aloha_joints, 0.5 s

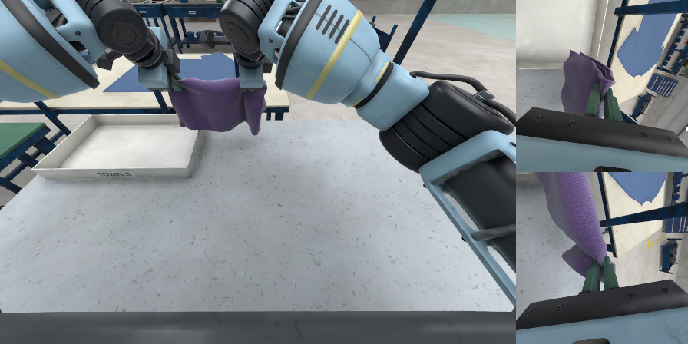R joints 123 3 -70 70 47 -88 149, 694 15 217, 67 2 -74, 74 1 67, 8. L joints 132 39 -86 89 66 -75 -37, 698 218 215, 67 0 -75, 75 0 67, 9. Torso joints 341. Base. Head 0 50. Camera 213 -2 417, 64 0 -77, 0 -100 0
[2.312, 0.672, -1.500, 1.551, 1.145, -1.301, -0.648, 0.08, 2.154, 0.057, -1.228, 1.221, 0.828, -1.538, 2.604, 0.07, 0.341, 0.000, 0.000, 0.000, -0.002, 0.872]

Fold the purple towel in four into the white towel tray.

[2.312, 0.676, -1.501, 1.555, 1.141, -1.298, -0.651, 0.04, 2.154, 0.055, -1.228, 1.222, 0.825, -1.537, 2.609, 0.05, 0.341, 0.000, 0.045, 0.000, -0.002, 0.872]
